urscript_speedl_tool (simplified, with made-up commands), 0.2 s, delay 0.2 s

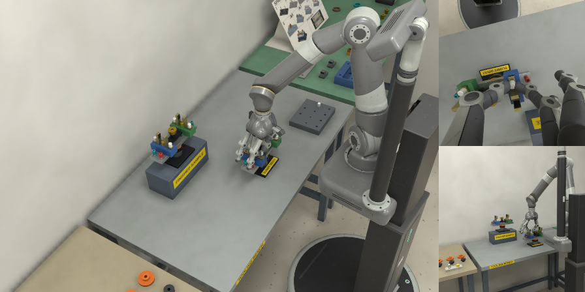R 79 1338 1364, -3 100 -3, -74 -4 -67, 7, tips 0 -15 175, 30 94 176, 0 15 177, -30 95 177. Base. Camera 1494, -4 69 72, 100 6 0

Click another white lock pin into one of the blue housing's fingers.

speedl(in_tool([0.000, 0.000, 0.016, 0.00, 0.00, 0.00]), a=5)
rq_move(255)
set_thumb([0.000, 0.025, -0.016])
set_index([0.000, 0.000, 0.000])
set_middle([0.000, -0.033, -0.033])
set_ring([0.000, 0.000, 0.000])
set_base([0.000, 0.000, 0.00])
